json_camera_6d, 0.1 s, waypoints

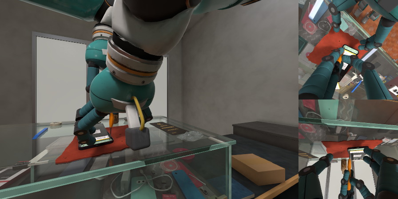R -73 67 216, -35 69 63, -87 0 -48, 75, tips 0 -47 146, 12 45 147, -12 45 147. L -106 14 244, 0 100 -1, -54 -1 -84, 0, tips 0 -8 135, 12 -19 156, -12 -17 157. Base. Head -22 0. Camera 113, 0 -100 0
{"right": {"position": [-0.073, 0.067, 0.216], "rotation": [0.335, 0.721, -0.607, -0.875, -0.002, -0.484], "gripper": 0.075, "thumb": [0.000, -0.047, 0.146], "index": [0.012, 0.045, 0.147], "middle": [-0.012, 0.045, 0.147]}, "left": {"position": [-0.106, 0.014, 0.244], "rotation": [0.840, 0.000, -0.542, -0.542, -0.006, -0.840], "gripper": 0.000, "thumb": [0.000, -0.008, 0.135], "index": [0.012, -0.019, 0.156], "middle": [-0.012, -0.017, 0.157]}, "base": [0.000, 0.000, 0.000], "head": [-0.391, 0.001]}

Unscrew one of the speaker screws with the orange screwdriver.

{"right": {"position": [-0.072, 0.066, 0.216], "rotation": [0.335, 0.721, -0.607, -0.875, -0.002, -0.484], "gripper": 0.075, "thumb": [0.000, -0.046, 0.145], "index": [0.012, 0.045, 0.146], "middle": [-0.012, 0.045, 0.146]}, "left": {"position": [-0.106, 0.017, 0.243], "rotation": [0.854, 0.000, -0.520, -0.520, -0.006, -0.854], "gripper": 0.000, "thumb": [0.000, -0.017, 0.129], "index": [0.012, -0.012, 0.155], "middle": [-0.012, -0.011, 0.156]}, "base": [0.000, 0.000, 0.000], "head": [-0.391, -0.009]}
